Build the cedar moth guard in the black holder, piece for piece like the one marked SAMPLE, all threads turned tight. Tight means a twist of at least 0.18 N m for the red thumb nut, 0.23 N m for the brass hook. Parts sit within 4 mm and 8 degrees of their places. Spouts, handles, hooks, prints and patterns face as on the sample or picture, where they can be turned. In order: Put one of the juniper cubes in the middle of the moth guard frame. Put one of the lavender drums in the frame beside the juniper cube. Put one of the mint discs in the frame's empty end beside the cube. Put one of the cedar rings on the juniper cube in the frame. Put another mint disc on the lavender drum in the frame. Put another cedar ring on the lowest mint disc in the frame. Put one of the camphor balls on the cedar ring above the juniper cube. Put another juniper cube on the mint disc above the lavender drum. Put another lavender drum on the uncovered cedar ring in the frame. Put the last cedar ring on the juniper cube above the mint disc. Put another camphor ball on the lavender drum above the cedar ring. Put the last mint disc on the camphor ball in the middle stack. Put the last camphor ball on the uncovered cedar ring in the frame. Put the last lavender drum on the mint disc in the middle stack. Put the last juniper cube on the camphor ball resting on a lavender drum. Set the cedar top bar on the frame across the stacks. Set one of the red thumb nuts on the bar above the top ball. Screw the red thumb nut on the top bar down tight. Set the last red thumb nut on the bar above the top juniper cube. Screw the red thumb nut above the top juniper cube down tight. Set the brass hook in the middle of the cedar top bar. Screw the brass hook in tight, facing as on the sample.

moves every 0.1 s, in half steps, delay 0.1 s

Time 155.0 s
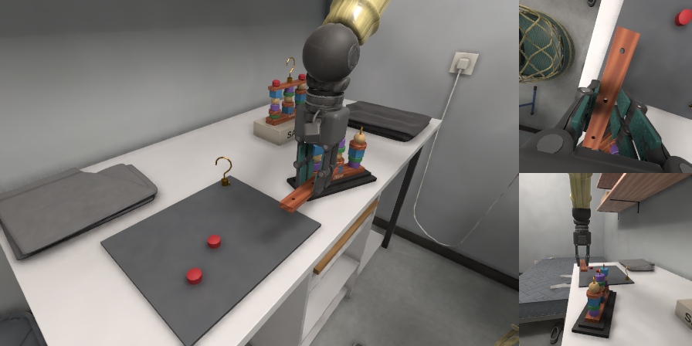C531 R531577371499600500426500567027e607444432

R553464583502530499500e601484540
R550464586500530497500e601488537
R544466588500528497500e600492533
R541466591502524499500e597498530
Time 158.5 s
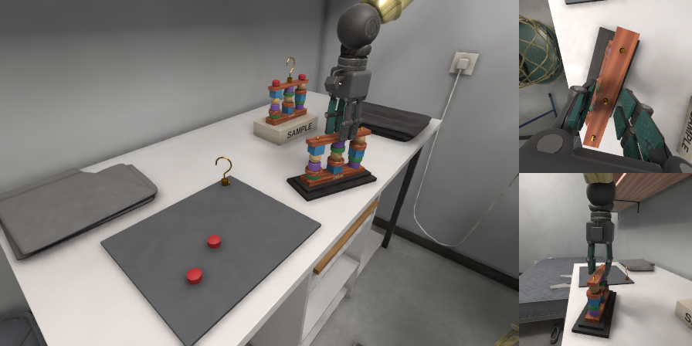C531 R552571415500600500456500590039e646447449

hold
R499484498e511496501
R496464493e516490497
R484448472e498478486
R468448448e473468475
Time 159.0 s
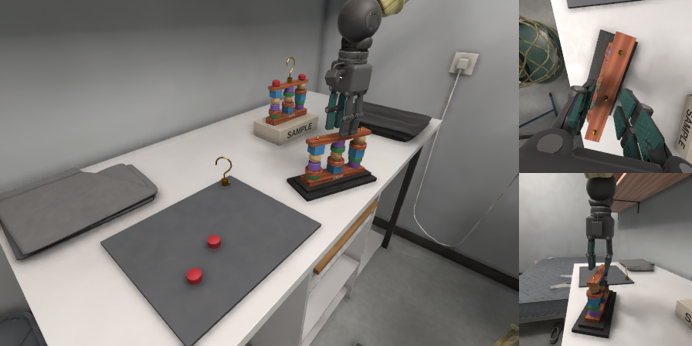C531 R551565412500600500456500590039e647444447

R452472425500496500500e437470467
R443502412500488500500e409482465
R439522410500478500500e396496468
R438530413500466500500e393508471
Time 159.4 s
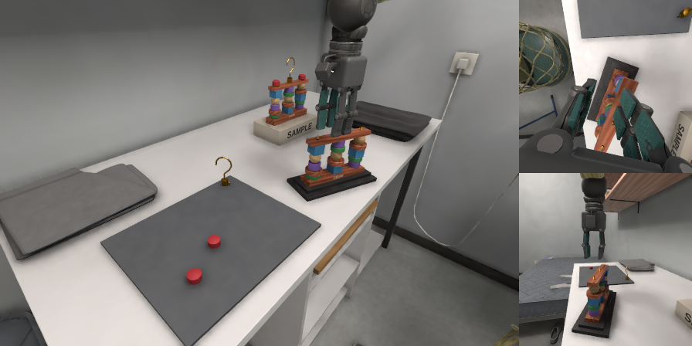C531 R540563395500600500448500586039e630440440

R434534414498454501500e394520472
R428536417498446501500e396530474
R423536423498442501500e398538474
R420536429498440501500e401544474
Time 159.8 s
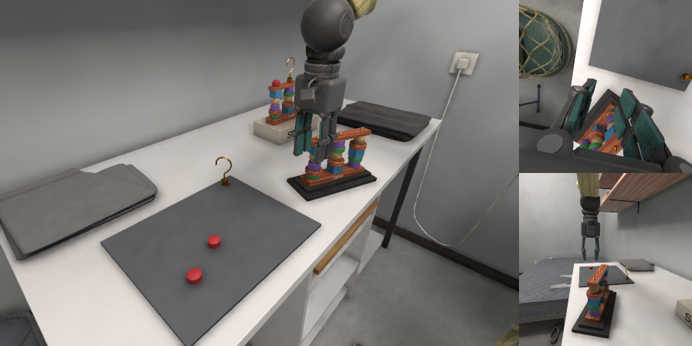C531 R527570379501600501424500565039e612443435

R416536433498438501500e404550472
R411536437498438501500e409554471
R408536442498438501500e413558469
R406534446498440504500e417560468
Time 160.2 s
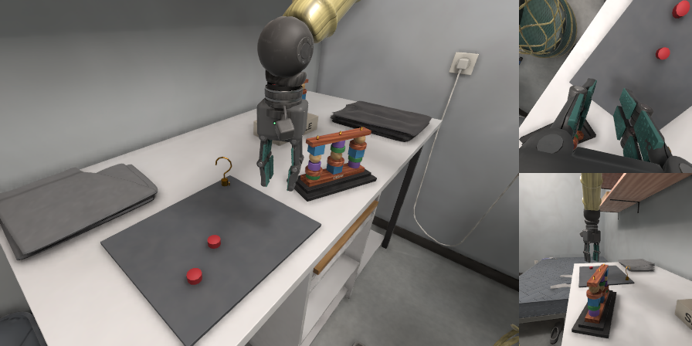C531 R506578364501600500402501519039e586457426

R403536452498448504500e421562463
R403538454498456501500e422562459
R408544461498468501500e428562456
R419548467500480503500e438558459
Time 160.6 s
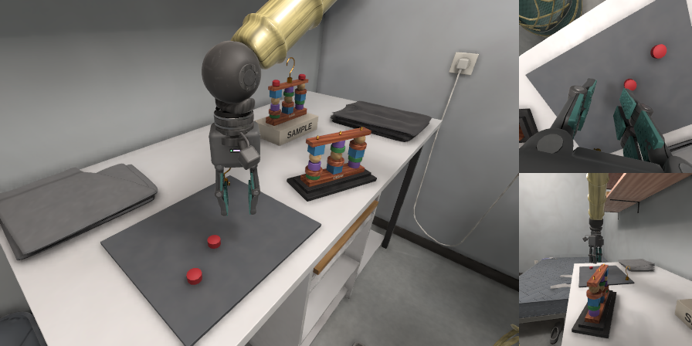C531 R486586354501600500401501487039e569470417

R448546479500490503500e457546471
R474536491e476528484
R490522498e489514494
R497508500501500502500e497506500
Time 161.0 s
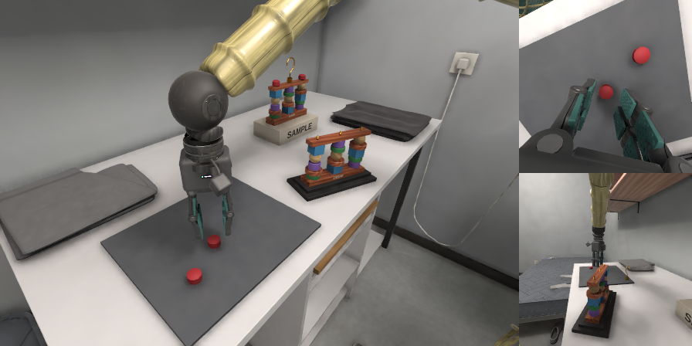C531 R478594350501600499402500482039e563477413

hold
hold
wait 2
R501500502
hold
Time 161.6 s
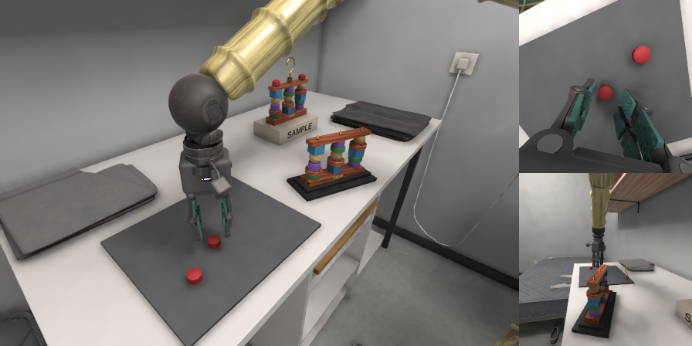C531 R478594350500600500402500482039e563477413

hold
hold
R500514500
R500530503
